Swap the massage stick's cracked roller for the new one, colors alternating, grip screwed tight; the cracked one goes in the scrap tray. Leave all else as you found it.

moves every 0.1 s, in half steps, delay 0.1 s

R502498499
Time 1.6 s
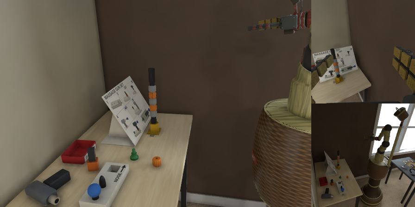C521 R615514524425514564565497576132e627433416

B503499500
B512495500
B523490501
B532487501
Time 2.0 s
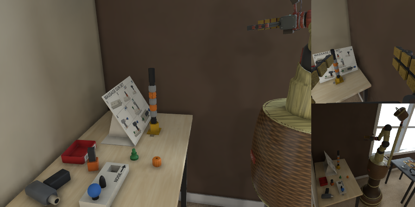C521 R612514526425514564565497576132e622433419

B537485501
B538484501
B533486501
B525490500
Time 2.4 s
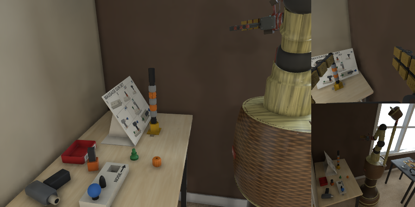C521 R595515536425515564564497576132e608433428

B514495500
hold
hold
hold
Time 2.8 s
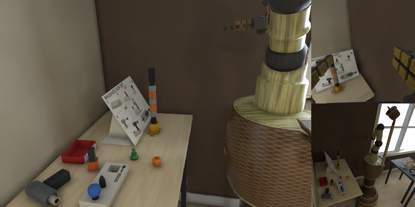C521 R593514537425514564564497576132e605433430

hold
R497500503
R501498502
hold
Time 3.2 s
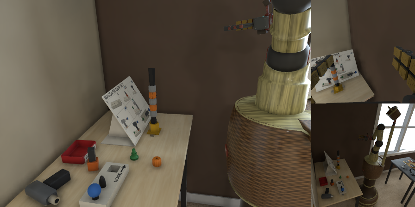C521 R593514538425514564564497576132e605433430

hold
Re514468523
hold
hold
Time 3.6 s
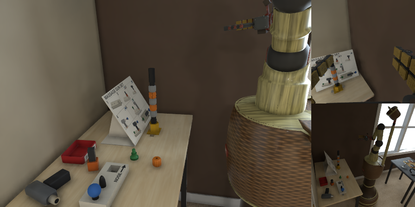C521 R593514538425514564564497576132e605432430

R478506502497500490460
R451516503494498479460
R428522503492496469460
R499498498500500500500
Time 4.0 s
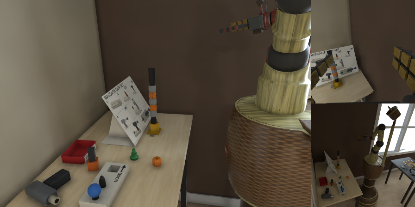C521 R584518539426527562562491578132e604432422

hold
R528492503503500510460
R503498505501500502460
R500498500500500500460
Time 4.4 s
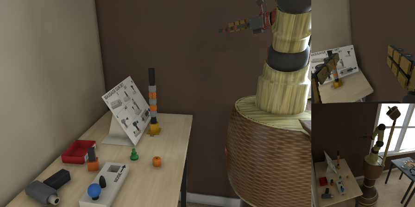C521 R588516538425521563563493577108e604432426

R499498498500500500460
R501498498500500500464
R502498499
hold
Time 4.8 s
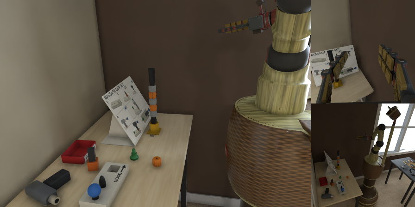C521 R588516538425521563563493577066e604432426

hold
R481510513496498499500
R457524526491494498500
R437536536486492495500e532492541
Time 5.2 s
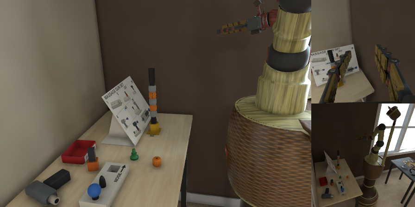C521 R583519541424524561562495579058e607431428

R502498501500500500500
hold
hold
hold
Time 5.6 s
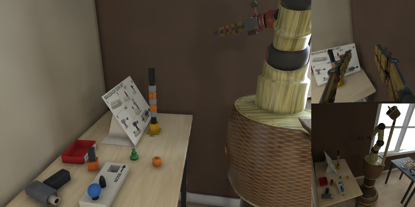C521 R583519541424524561562495579058e607431429

R501498502
hold
R499504513496494499500
R496512524491486496500
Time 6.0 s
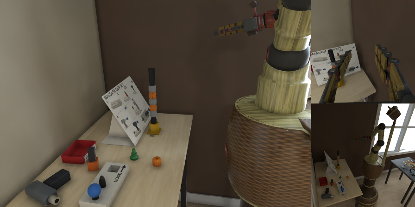C521 R583519542423525559560496580058e608431431

R486524541485478492500
R475532554480470489500
R456538553477468483500
R435540544475470478500
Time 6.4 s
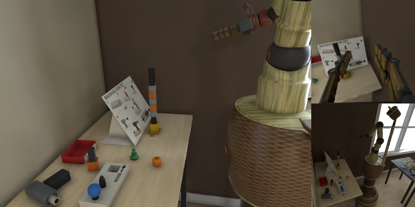C521 R577527552416539538543503590058e614430451

R417536524478476471500
R406532506482482465500
R402526489486490462500
R402522481489496459500
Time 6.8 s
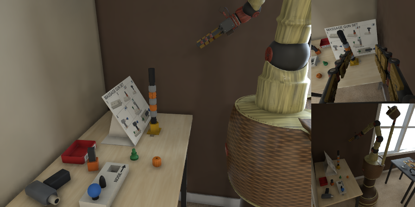C521 R557535556425563519531509595058e611428458

R405522478489498459500
R407520479492500461500
R406520482492500461500
R406518480492500461500
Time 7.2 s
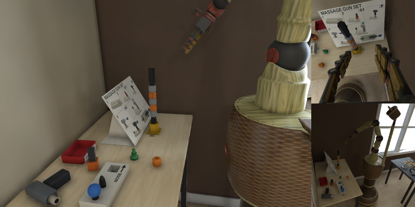C521 R535540552448584513532506595058e604426460

R405518478492498463500
R405518478492498463500
R409518479490500463500
R412518480490500463500
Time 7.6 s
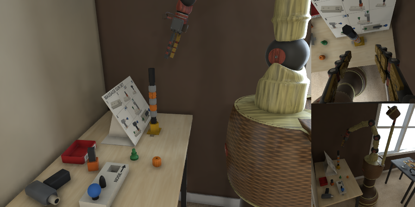C521 R514545548474596507532502595058e589429470

R423516481491498467500
R436512484493498473500
R453506488495500481500
R468502490497500488500
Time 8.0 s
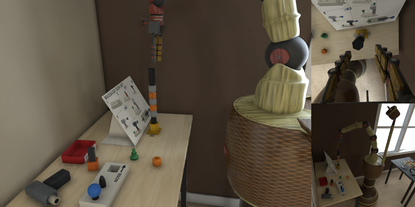C521 R499548545494600501532501595058e575435477

R483500492498500494500
R490500494499500496500
R495498497
hold
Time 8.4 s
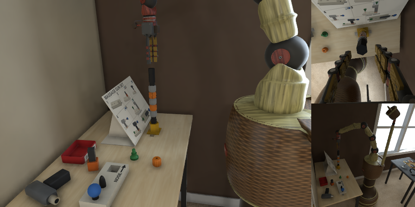C521 R495549544500600500532500595058e569438479

hold
hold
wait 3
R503494495
hold
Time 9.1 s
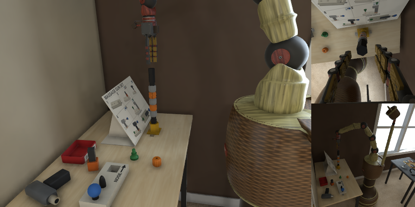C521 R495549544500600500532500595058e568438479

R503494495
hold
hold
R503518495500494500500
R502540493500488500500
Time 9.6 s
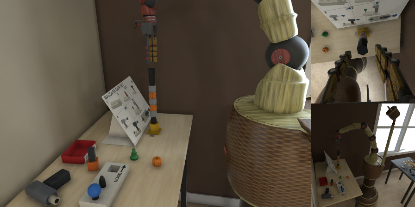C521 R495549544500600500532500595058e568438480

R504558493500488500500
R503562495500492500500
R503556497500496500500
R501540498502498501460
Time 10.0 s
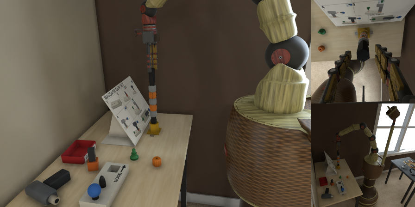C521 R496562543500600499524501597058e564442483

R503530497502500501460
R503520495500500500460
R503510497
R501500498500500500460
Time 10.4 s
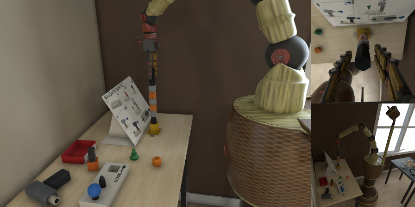C521 R496569543500600500524500597048e563444484

R501496498501500502460
R501494498501500502464
R503496497
hold
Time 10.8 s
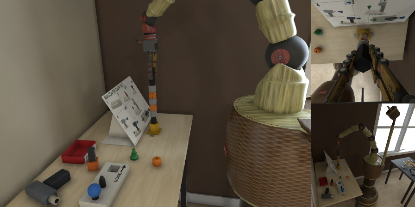C521 R496569543500600500524500597029e563444484

hold
hold
R501496498500456500500
R501496498500412500500
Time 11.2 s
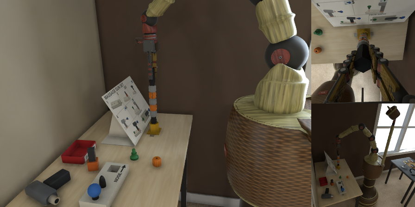C521 R496569543500600500524500597028e563444484

R503496497500396500500
R503496497501394502500
R503496497501394502500
R501496498499394502500
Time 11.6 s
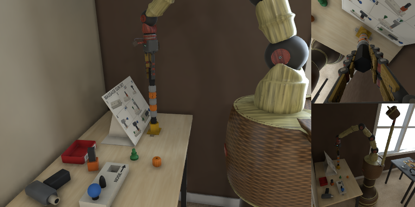C521 R496569543500600500445500584028e563444484

R501496498499394502500
R501496498499394502500
R501496498498394501500
R501496498498394501500
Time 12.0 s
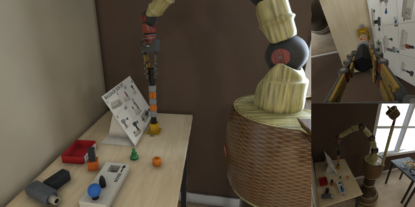C521 R496569543500600500402500519028e563444484

R501496498499396502500
R503496497499396502500
R501496498498394501500
R501496498498394501500
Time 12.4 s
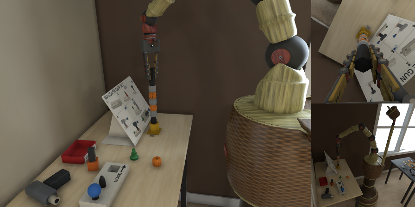C521 R496569543500600501418501443028e563444484

R501496498498394501500
R501496498499394502500
R501496496498394501500
R501496496498396501500
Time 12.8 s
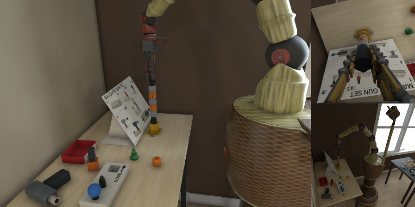C521 R496569543500600501483501401028e563444483

R503496497496396501500
R503496497496394501500
R503496497496394501500
R503496495498394501500
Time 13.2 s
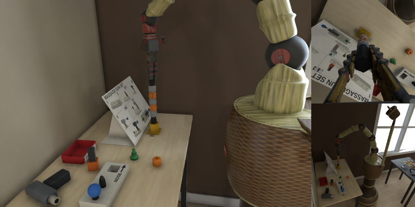C521 R496569543500600501559501419028e563444483

R503496495498394501500
R501496496496394499500
R501496498496396499500
R503496497498396499500
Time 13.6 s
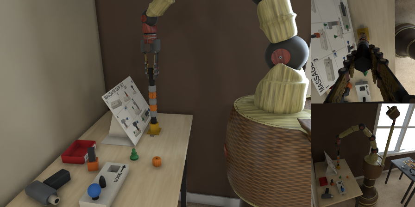C521 R495569543500600501599500486028e564444483

R503496497498394501500
R503496495498400501515
R503496495498438499500
hold
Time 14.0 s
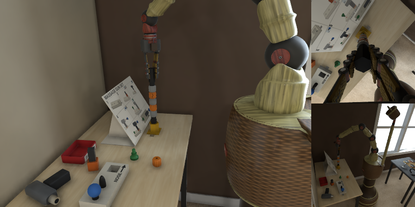C521 R496569543499600501586500551028e564444483

R501496498
R502496499500500500500
hold
R501496498500508500500
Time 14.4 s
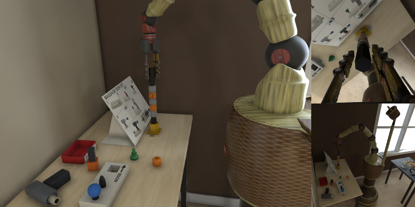C521 R496569543500600500581500559043e563444483

R501496498500546500500
R501496498500584500500
R501496498502602499500
R501496498502606499500
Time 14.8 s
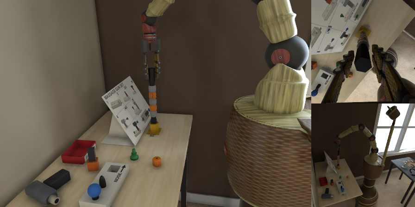C521 R496569543500600500598500520043e563444483

R503496497500606500500
R503496497500606500500
R501496498499606498500
R501496498501606498500
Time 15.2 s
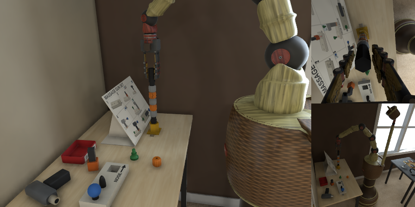C521 R496569543500600500582500443043e564444483

R501496498501606498500
R501496498500606500500
R501496498500608500500
R503496497502608499500
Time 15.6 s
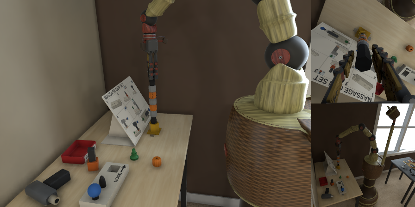C521 R495569543500600500516500401043e564445484

R503496497501606498500
R501496498500606500500
R501498498500606500500
R501498498500606500500
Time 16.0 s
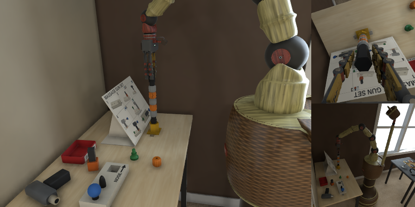C521 R495569543500600500440500420043e564445483

R501496498499606498500
R503496497499606498500
R503496497502606499500
R501496498502606499500
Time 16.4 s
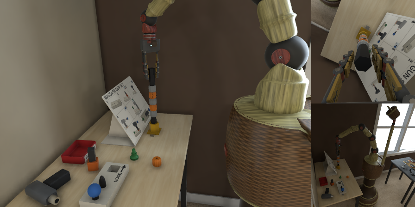C521 R496569543500600500401500488043e563445483

R501496496500606500500
R501496498500606500500
R503496497500606500500
R503496497500606500460
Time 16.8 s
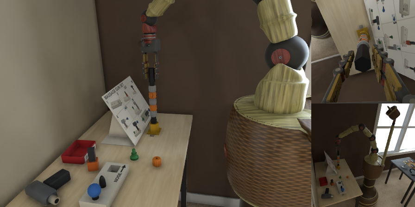C521 R495569543500600500423500563043e564445483

R503498497501606498460
R501496498501600498460
R499496498500562500500
R501496498
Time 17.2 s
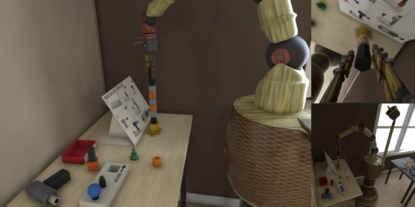C521 R496569543500600500486500599042e564445483

R503496497500502500461
hold
hold
hold
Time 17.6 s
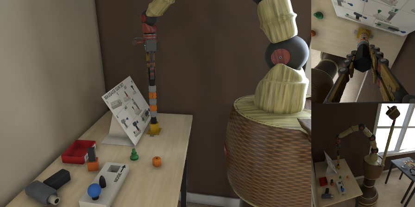C521 R496569543500600500489500599029e564445483

hold
hold
hold
R501496498500456500500
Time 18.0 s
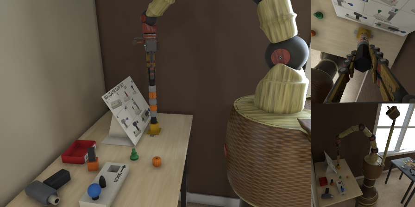C521 R496569543500600500489500599028e564445483

R501496498501412502500
R501496498501394502500
R501496498501394502500
R501496498499394502500
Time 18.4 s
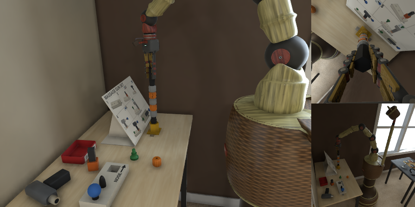C521 R496569543501600500433500574028e563445483

R501496498499394502500
R501496498499394502500
R503496497499394502500
R503496497497394503500
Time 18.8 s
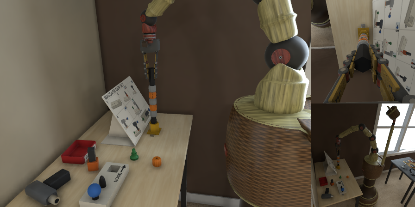C521 R496569543501600501400501503028e564445483

R501496498496392501500
R501496498496392501500
R501496496498394501500
R503496495498394501500
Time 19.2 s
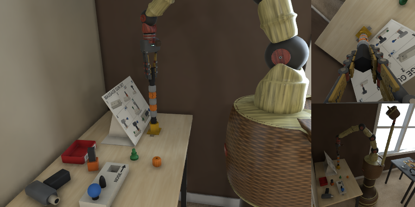C521 R496569543500600501429501430028e564445483

R503496495496394501500
R503496497496394501500
R501496498496394501500
R501496498496394499500
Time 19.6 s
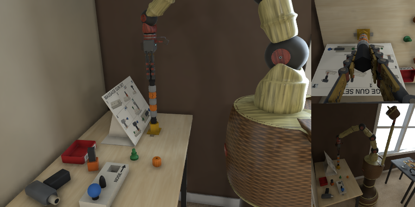C521 R496569543500600501501501400028e564445483

R501496496498392499500
R503496495498392501500
R503496497498394501500
R503496497498394499500
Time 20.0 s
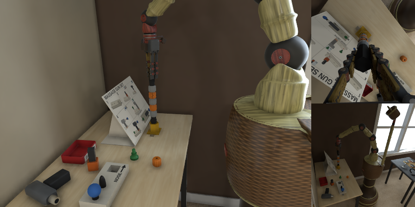C521 R496569543499600501573501432028e564445483

R501496498498394499500
R503496497498394499500
R503496497498392499500
R503496495500392500500
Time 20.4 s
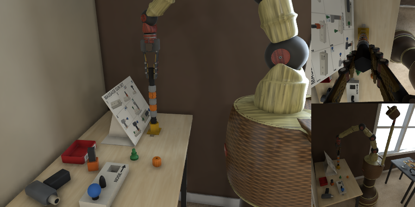C521 R495569543499600500600501505028e564445483

R503496495500400500515
R501496498500438500500
hold
hold
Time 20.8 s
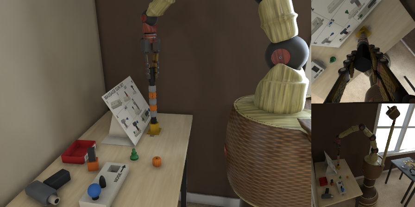C521 R496569543500600500581500559028e564445483

hold
R503496497500500500500
hold
hold
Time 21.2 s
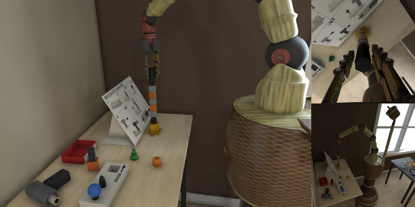C521 R496569543500600500581500559043e564445483

R501496498500508500500
R501496498500544500500
R501496498499584498500
R503496497499604498500
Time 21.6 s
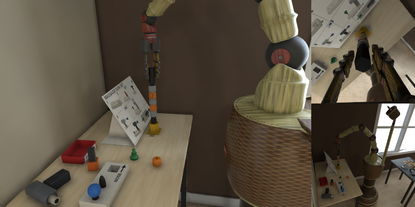C521 R496569543500600500592500539043e564445483

R501498498502606499500
R501496498502606499500
R501496496500606500500
R501496498500606500500
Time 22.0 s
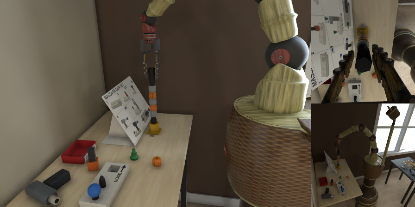C521 R495569543500600500592500461043e564445483

R503496497499606498500
R503496497501606498500
R501496498501606498500
R501496498500606500500
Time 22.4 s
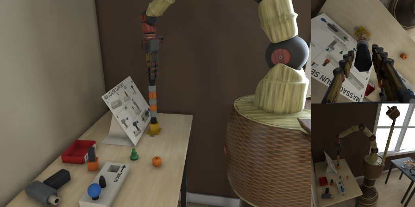C521 R496569543500600500536500407043e564445483

R501496498500606500500
R503496497500606500500
R501496498501606498500
R501496498501608498500
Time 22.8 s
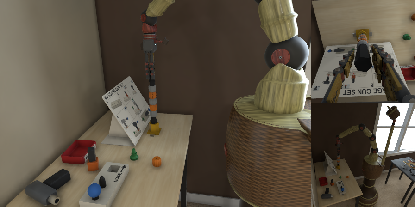C521 R496569543500600500457500410043e564445483

R501496498500608500500
R501496498500606500500
R503496497500606500500
R503496497502606499500
